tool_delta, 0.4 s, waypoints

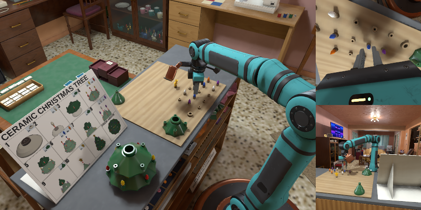R 181 750 934, 0 100 0, -4 0 -100, 22. Camera 812, 0 67 74, 100 1 0

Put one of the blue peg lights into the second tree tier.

R499501527
